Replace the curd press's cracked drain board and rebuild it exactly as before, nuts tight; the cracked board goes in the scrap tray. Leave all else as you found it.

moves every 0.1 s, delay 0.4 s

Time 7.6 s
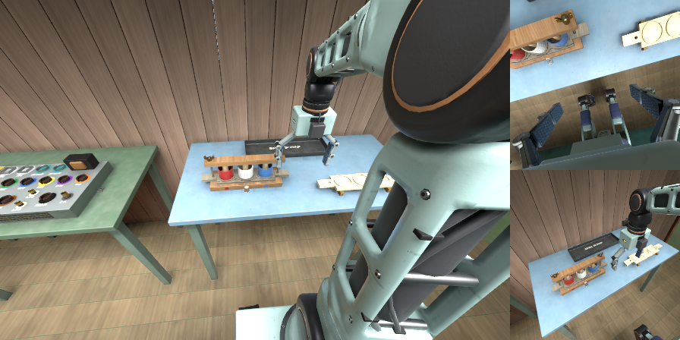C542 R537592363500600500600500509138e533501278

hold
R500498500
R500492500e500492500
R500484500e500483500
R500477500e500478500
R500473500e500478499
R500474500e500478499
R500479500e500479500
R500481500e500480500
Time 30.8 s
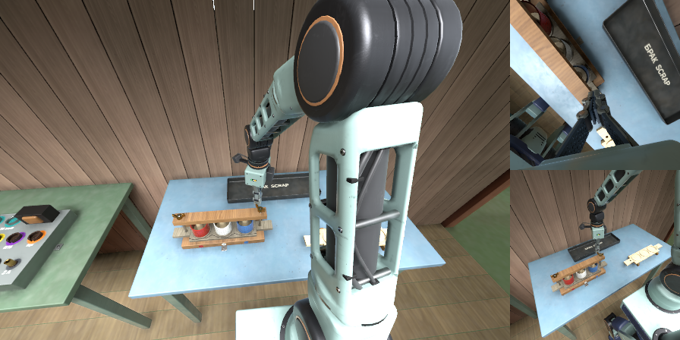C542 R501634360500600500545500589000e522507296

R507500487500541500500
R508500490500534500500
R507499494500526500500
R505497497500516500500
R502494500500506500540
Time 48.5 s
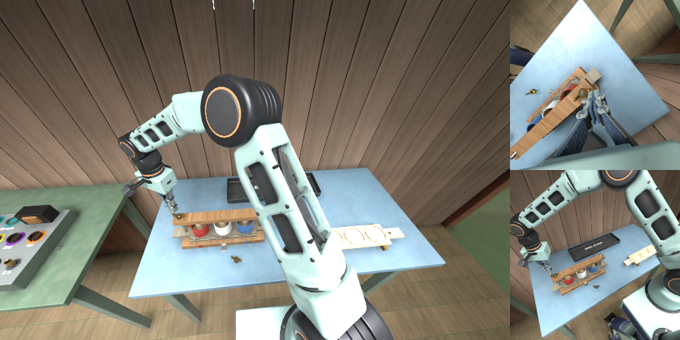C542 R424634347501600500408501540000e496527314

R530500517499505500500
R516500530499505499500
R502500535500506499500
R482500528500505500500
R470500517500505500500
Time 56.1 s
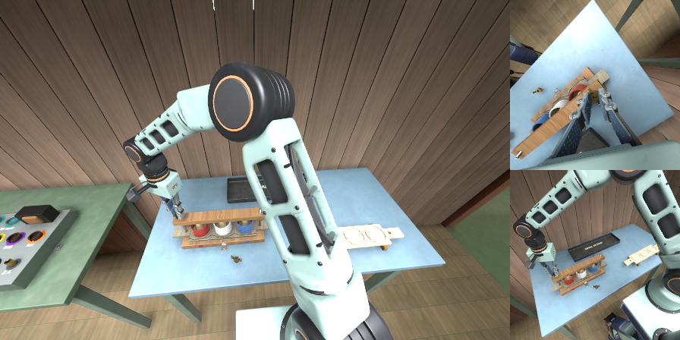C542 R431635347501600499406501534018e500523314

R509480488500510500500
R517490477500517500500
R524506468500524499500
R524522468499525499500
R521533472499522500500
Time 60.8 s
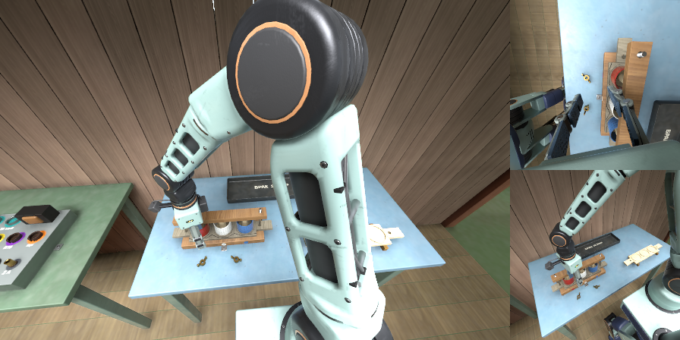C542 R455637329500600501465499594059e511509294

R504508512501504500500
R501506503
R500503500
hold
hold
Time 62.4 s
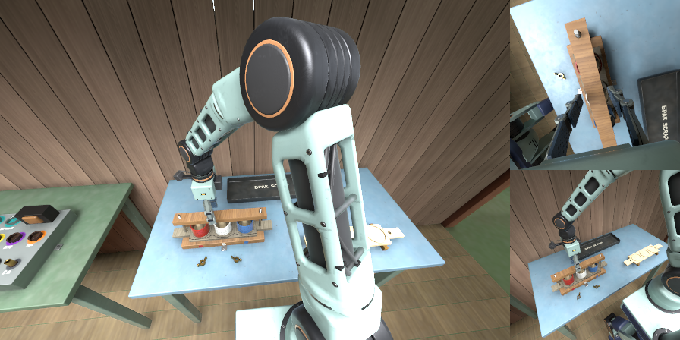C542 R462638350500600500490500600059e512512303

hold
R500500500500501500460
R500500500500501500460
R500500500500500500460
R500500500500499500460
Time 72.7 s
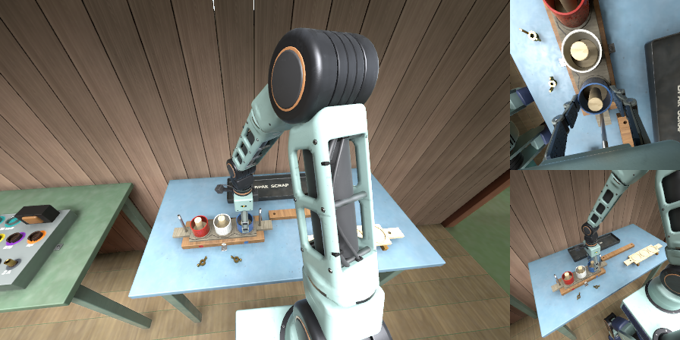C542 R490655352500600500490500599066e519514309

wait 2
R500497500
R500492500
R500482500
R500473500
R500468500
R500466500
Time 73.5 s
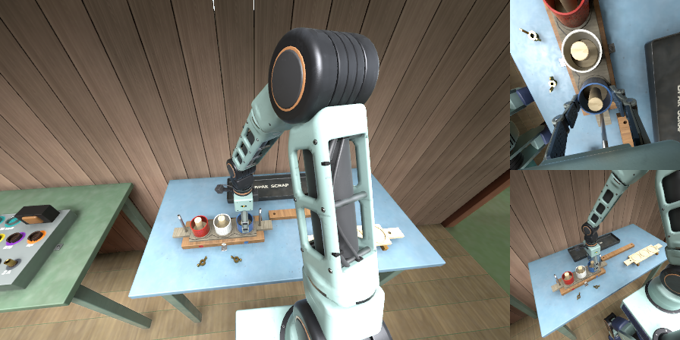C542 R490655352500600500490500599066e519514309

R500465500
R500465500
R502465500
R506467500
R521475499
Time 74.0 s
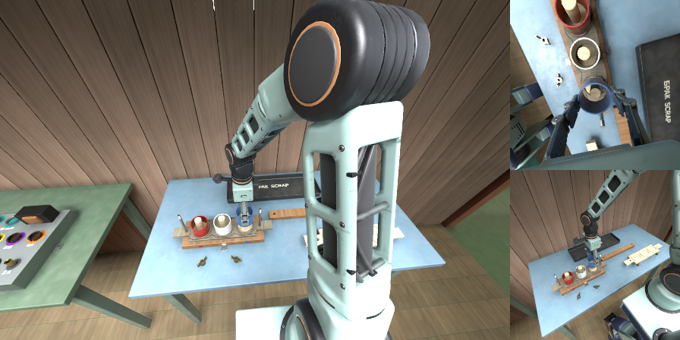C542 R491639352500600500490500599066e524507297

R537485498
R549494497
R553500497
R554506497
R554509497
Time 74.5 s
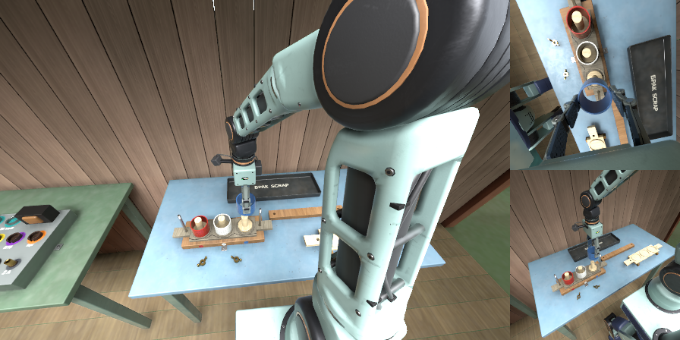C542 R497622352500600501490499599066e528503285

R553510497
R553512496
R552513497
R552513497
R551513497
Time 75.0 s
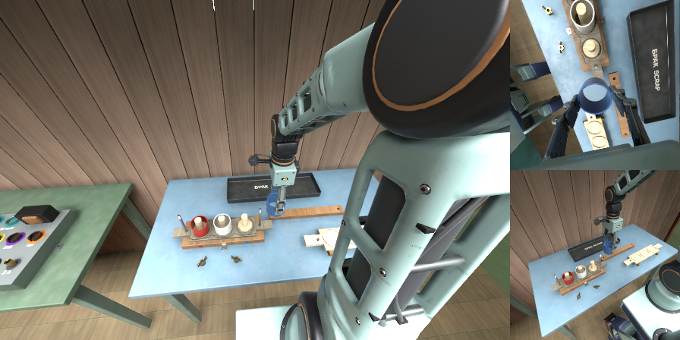C542 R525624351499600500490500599066e533502281

R551513496
R553513497
R553513497
R551513497
R552513497
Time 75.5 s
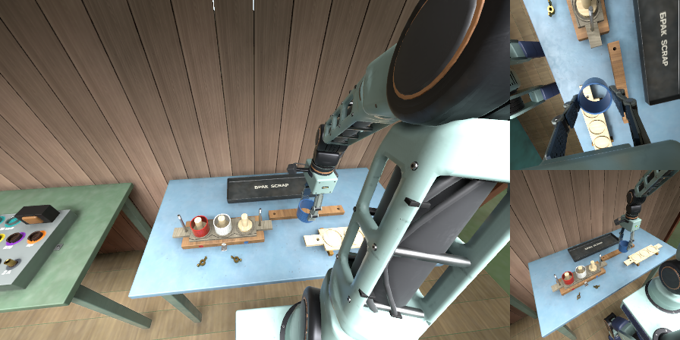C542 R550630349499600500490500599066e538503285

R552513496
R553513497
R553513497
R551512497e524514515
R550512496500500499500
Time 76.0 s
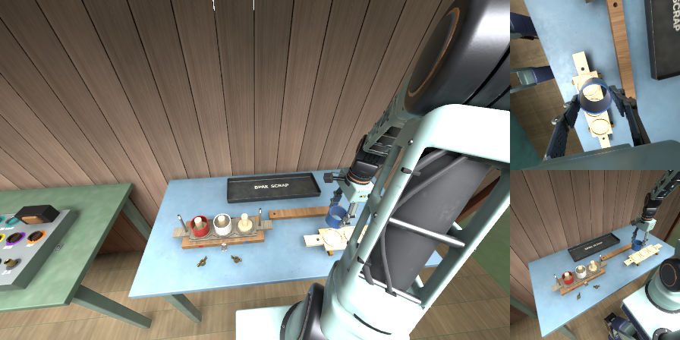C542 R578638348499600500490500599066e548507293

R548513497
R542515497
R532515498
R518513499
R506509500
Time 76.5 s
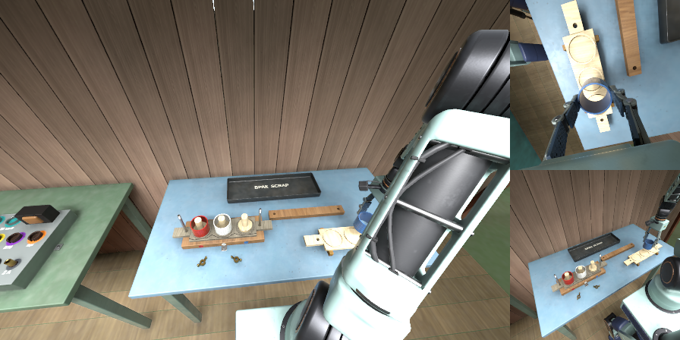C542 R607645347499600500490500599066e563515301

R500504501
hold
hold
hold
hold
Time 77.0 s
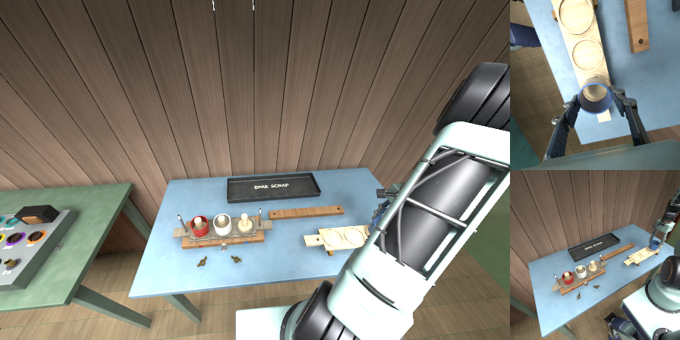C542 R621652346500600500490500599066e573521305

R501502500
R502505501
R502509501
R501511500
R501509500
R500506500
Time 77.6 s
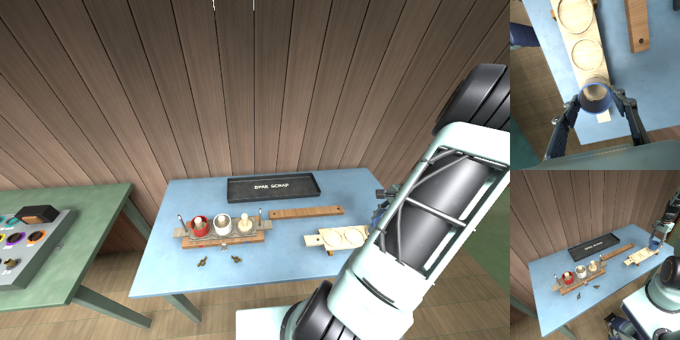C542 R621653346500600500490500599066e573522305

hold
hold
R500501500500500500519
hold
hold
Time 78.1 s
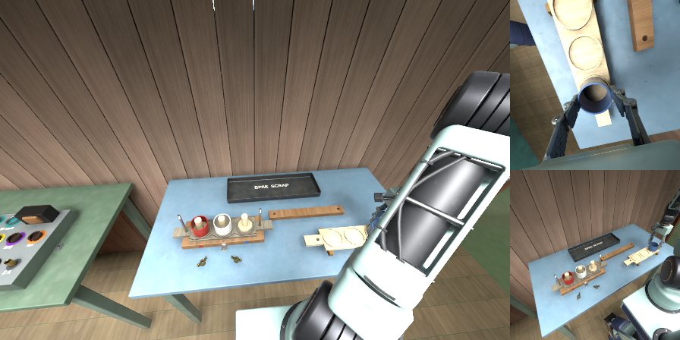C542 R621657346500600500490500599066e575524307

hold
hold
hold
hold
R500497500
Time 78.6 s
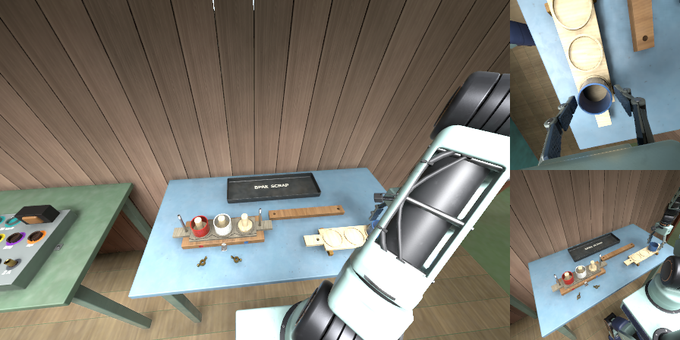C542 R621657346500600500490500599085e575524307

R500492500
R499481500
R497472500499500500460
R485470501500500500460
R470475502500500500461
R456482503
R448489503
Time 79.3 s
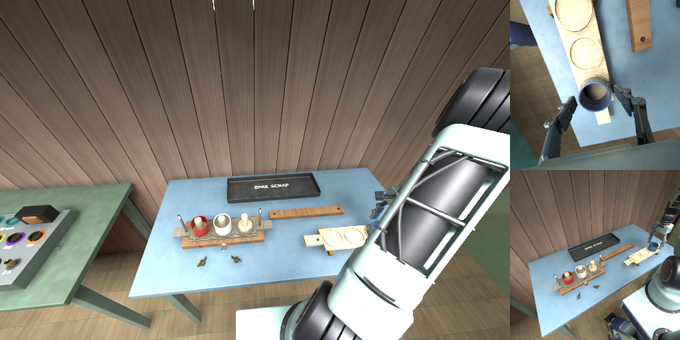C542 R621651346500600500490500599085e572521304

R446493503
R446493504
R445492504
R445493503
R445493503
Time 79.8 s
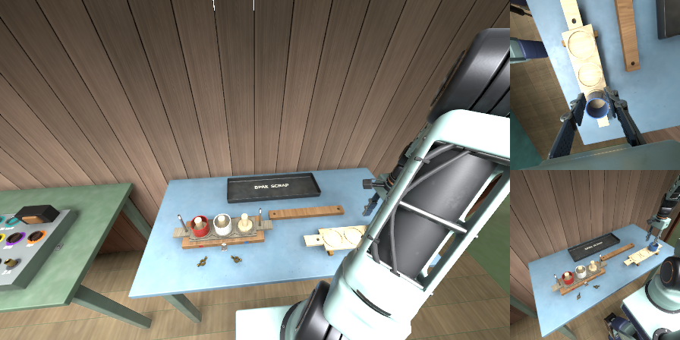C542 R601641347501600500490500600044e557511297

R446493504
R446492504
R445492504
R445493503
R446493503
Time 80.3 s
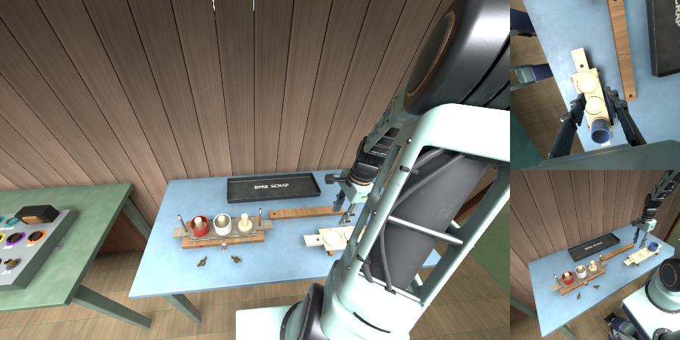C542 R571637349501600500490500599044e544506291

R446493503
R445493503
R445493504
R446493504
R445494504
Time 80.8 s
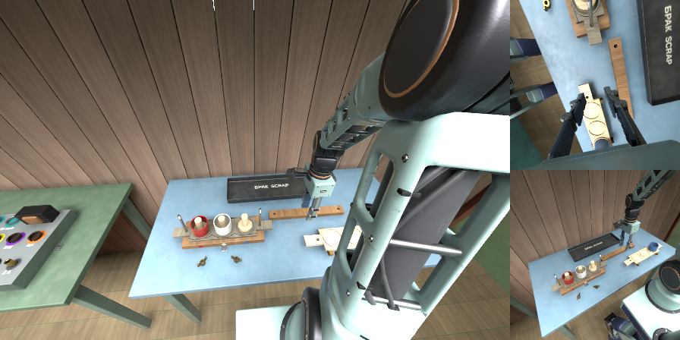C542 R542633350501600500490500599044e536503286

R445496503
R446502503
R449509503
R459518503
R471522502
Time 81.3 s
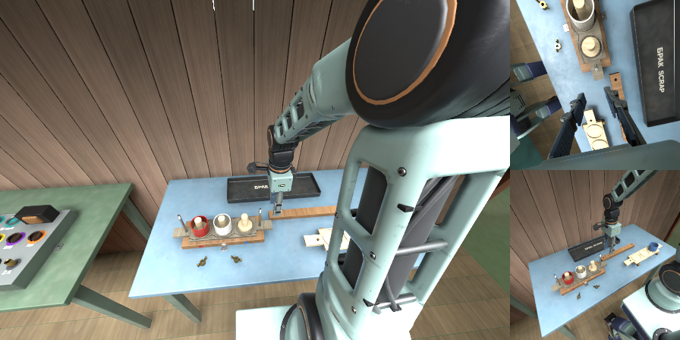C542 R515630352501600500490500600044e531503286

R486518501
R495511500
R500505500
hold
hold
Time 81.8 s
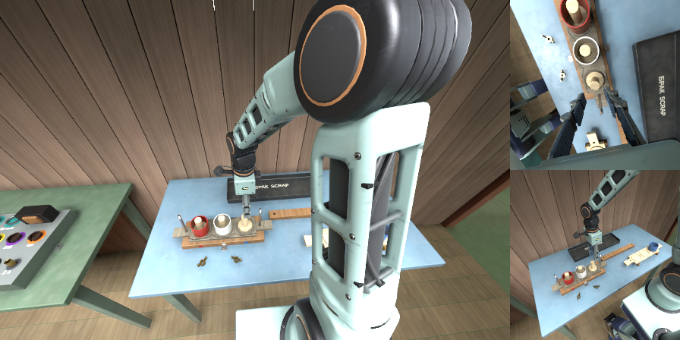C542 R491637352501600499490501599044e523508298

hold
R500503500
R500508500
R500516500
R500521501
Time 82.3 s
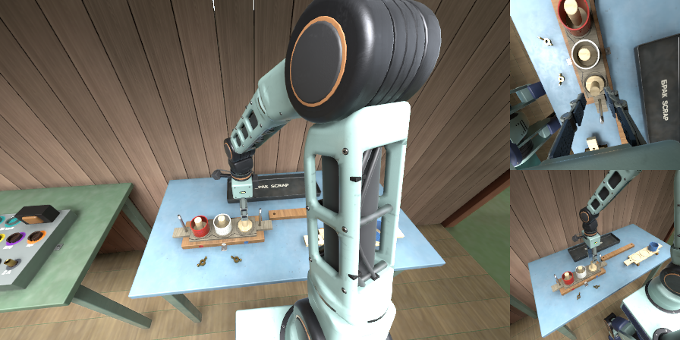C542 R490639353500600500490500599044e523508298

R500518500
R499511500
hold
R500501500
hold
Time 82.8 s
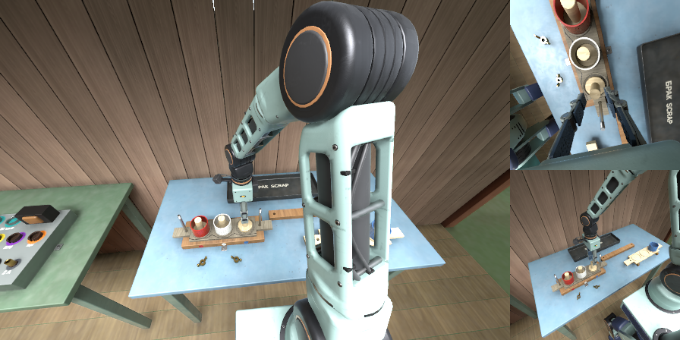C542 R490646353500600499490501599044e521511304

R500500501500500500474
hold
R500500500
hold
hold
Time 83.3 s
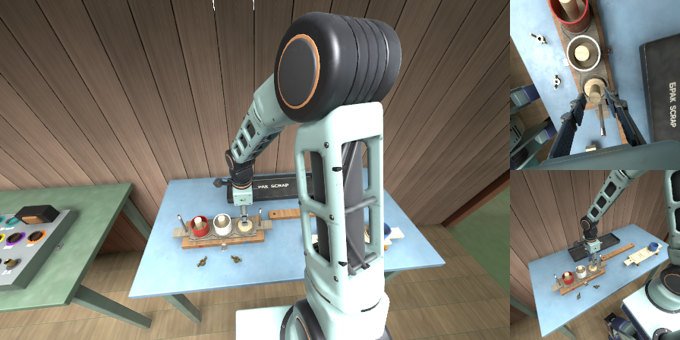C542 R490648353500600500490500599044e521512305

hold
hold
R500500500500500500490
hold
hold
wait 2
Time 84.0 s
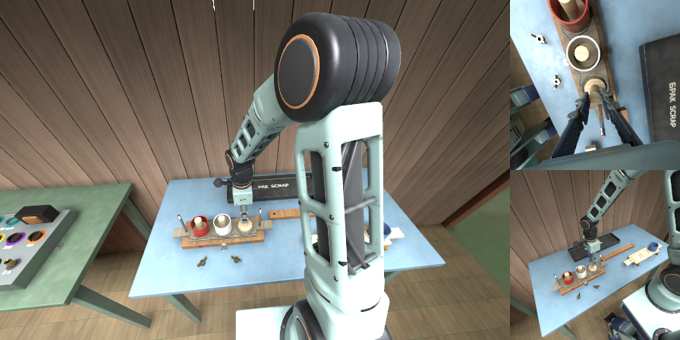C542 R490648353500600500490500599024e521512305

R500496500
R500491500
R500480500
R500471500
R500466500
R500464500
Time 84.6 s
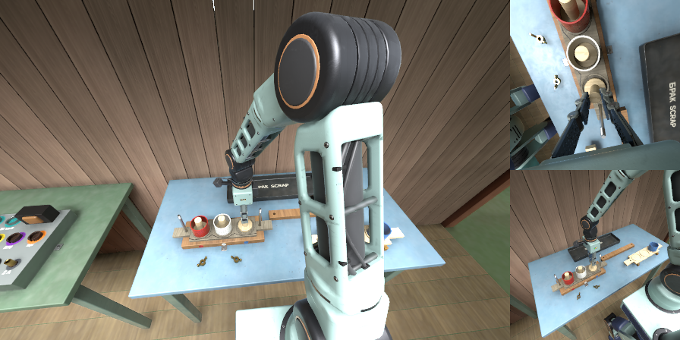C542 R490647353500600500490500599024e521511304

R500463500
R501463500
R505464500500500500500
R513466499
R531478498
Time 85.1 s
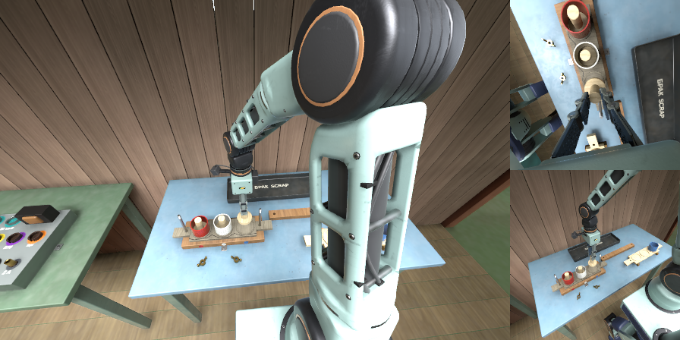C542 R490632353500600500490500599024e524506294

R547492498
R555501497
R556503496
R555504497
R557506497
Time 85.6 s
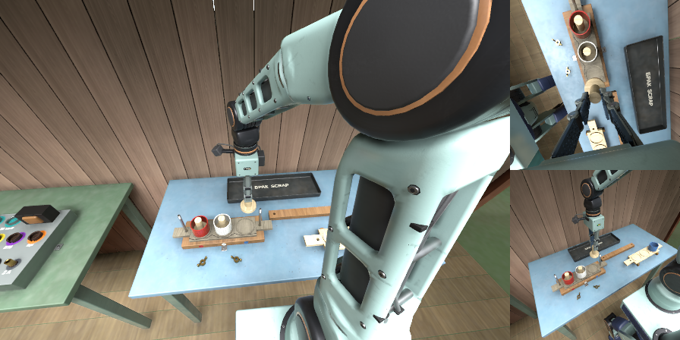C542 R497615353500600500490499599024e528502282

R557507497
R556507496
R557507497
R556507497
R556507497
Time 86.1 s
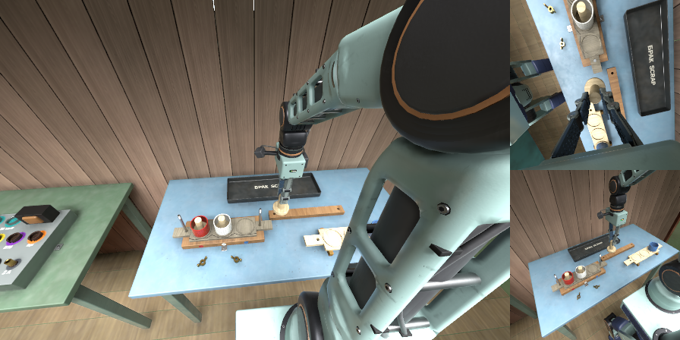C542 R527616351499600500490500599024e533501276

R556507496
R556507497
R556508497
R555507497
R556507496
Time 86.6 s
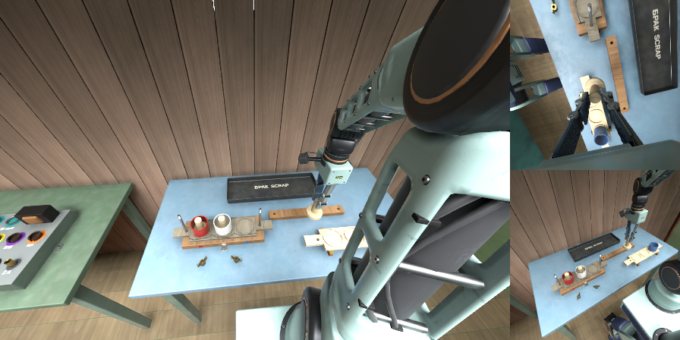C542 R557620350499600500490500599024e537502279

R556507496
R556507497500500499500e520511521
R555507497
R552508497
R548510497
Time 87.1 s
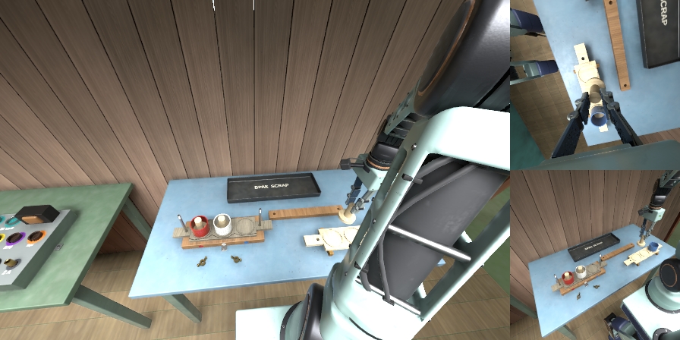C542 R590624348499600500490500599024e549506290

R537512498
R521511499
R507509500
hold
hold
